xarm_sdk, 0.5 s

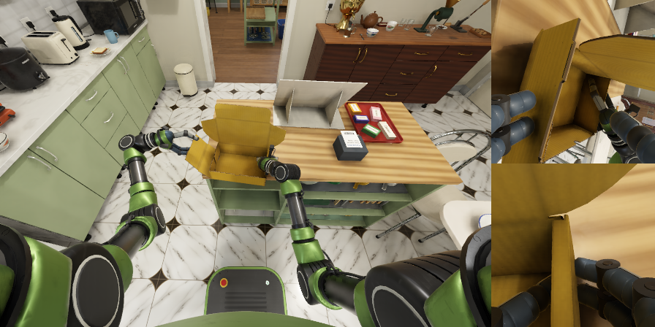R 643 -108 35, 75 -11 -65, -15 -99 0, 3, tips 0 -12 144, 12 8 146, -12 8 146. L 640 236 142, 20 -85 -49, 11 -47 87, 59, tips 0 38 145, 12 -37 146, -12 -38 146. Base. Head 0 54. Camera 105 1 745, 58 0 -81, 0 -100 0
right.set_servo_cartesian([642.8, -108.1, 34.7, -179.7, -49.2, -8.7])
right.set_gripper_position(19)
right.move_thumb(0.0, -12.5, 144.4)
right.move_index(11.5, 7.5, 145.8)
right.move_middle(-11.5, 7.6, 146.1)
left.set_servo_cartesian([639.8, 236.4, 142.5, 119.1, -0.1, 13.0])
left.set_gripper_position(394)
left.move_thumb(0.0, 38.1, 145.3)
left.move_index(11.5, -37.3, 146.5)
left.move_middle(-11.5, -37.7, 146.4)
base.move(0.0, 0.0, 0.0)
head.move(0.1, 54.4)

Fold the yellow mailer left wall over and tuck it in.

right.set_servo_cartesian([642.5, -107.4, 27.6, -180.3, -50.9, -8.5])
right.set_gripper_position(0)
right.move_thumb(0.0, 15.6, 128.3)
right.move_index(11.5, -16.4, 132.0)
right.move_middle(-11.5, -17.3, 131.3)
left.set_servo_cartesian([631.3, 158.5, 163.4, 123.0, -0.3, 9.1])
left.set_gripper_position(384)
left.move_thumb(0.0, 37.9, 145.3)
left.move_index(11.5, -37.4, 146.2)
left.move_middle(-11.5, -34.4, 146.3)
